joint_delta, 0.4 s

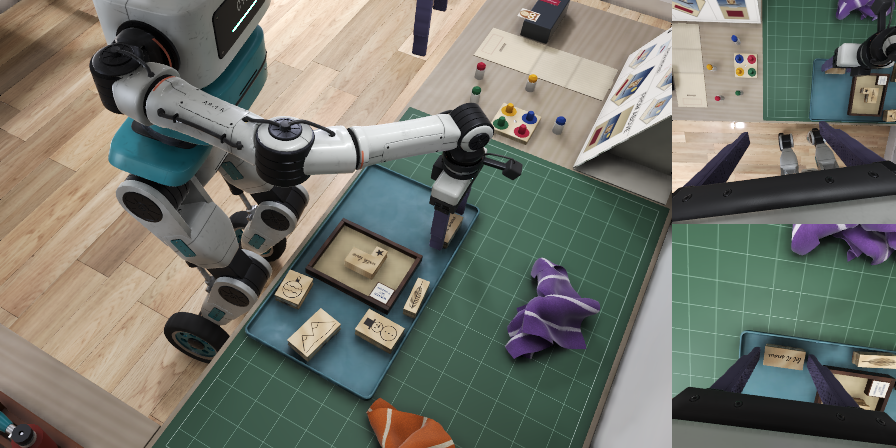R joints 90 14 -97 54 -86 84 50, 597 -119 853, 0 0 -100, -18 -98 0, 87. L joints 128 21 -104 78 -56 98 -125, 470 102 1119, 0 0 -100, 0 -100 0, 128. Torso joints 320. Camera 667 -908 1865, -21 56 -80, 94 35 0

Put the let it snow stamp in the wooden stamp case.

R501498498501498501503470
